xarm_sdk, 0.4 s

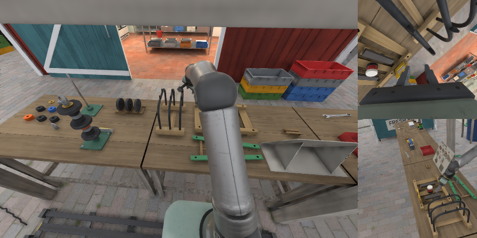R 741 136 1096, 58 0 -81, 53 76 38, 38. Base. Camera 13 157 1555, 70 6 -72, 8 -100 0
arm.set_servo_cartesian([740.6, 136.0, 1096.2, 155.1, 26.2, 133.2])
arm.set_gripper_position(293)
base.move(0.0, 0.0, 0.0)

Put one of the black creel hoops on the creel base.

arm.set_servo_cartesian([727.4, 164.7, 1117.8, 164.4, 32.1, 152.4])
base.move(0.0, -0.1, 0.0)
